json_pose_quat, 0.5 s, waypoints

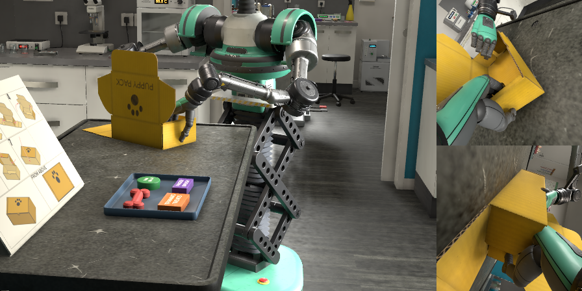R 569 -110 46, 91 1 -41, 0 100 1, 0, tips 17 36 108, 20 50 108, 6 45 63, -10 43 56, -22 42 51. L 543 108 26, 10 -1 -99, 3 100 -1, 6, tips 15 -39 121, 21 -59 123, 4 -60 123, -12 -62 122, -28 -64 109. Base. Camera 2000 1317 484, -78 -57 -25, -59 81 2
{"right": {"position": [0.569, -0.110, 0.046], "rotation": [0.543, 0.000, 0.840, 0.004], "gripper": 0.000, "thumb": [0.017, 0.036, 0.108], "index": [0.020, 0.050, 0.108], "middle": [0.006, 0.045, 0.063], "ring": [-0.010, 0.043, 0.056], "little": [-0.022, 0.042, 0.051]}, "left": {"position": [0.543, 0.108, 0.026], "rotation": [0.052, 0.013, 0.999, -0.006], "gripper": 0.006, "thumb": [0.015, -0.039, 0.121], "index": [0.021, -0.059, 0.123], "middle": [0.004, -0.060, 0.123], "ring": [-0.012, -0.062, 0.122], "little": [-0.028, -0.064, 0.109]}, "base": [0.000, 0.000, 0.000]}

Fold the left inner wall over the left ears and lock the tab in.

{"right": {"position": [0.570, -0.110, 0.040], "rotation": [0.562, -0.002, 0.827, 0.004], "thumb": [0.020, 0.058, 0.092], "index": [0.024, 0.032, 0.093], "ring": [-0.010, 0.042, 0.056], "little": [-0.021, 0.041, 0.052]}, "left": {"position": [0.543, 0.105, 0.024], "rotation": [0.089, 0.014, 0.996, 0.006], "gripper": 0.000, "thumb": [0.017, -0.061, 0.113], "index": [0.020, -0.049, 0.121], "middle": [0.005, -0.052, 0.122], "ring": [-0.012, -0.056, 0.120], "little": [-0.028, -0.059, 0.109]}}
